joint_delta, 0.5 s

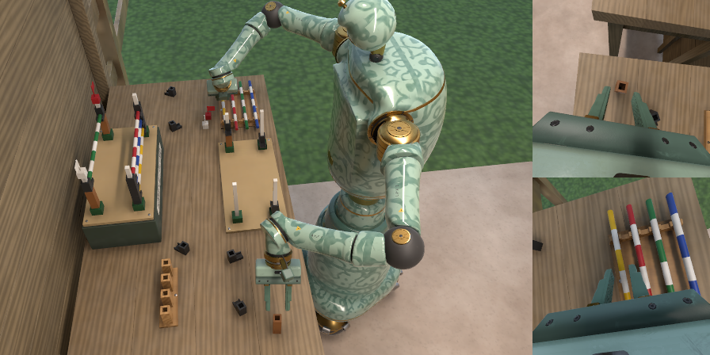R joints 98 51 -117 95 -145 105 107, 485 -415 59, 0 -50 -86, -100 1 0, 28. L joints 89 79 -98 112 92 -111 -25, 411 512 101, 7 49 -87, 99 -14 0, 38. Torso joints 349. Base. Camera 517 1054 1188, -9 -67 -74, -99 14 0

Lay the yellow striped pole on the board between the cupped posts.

R456505506466495452509500 B500500500
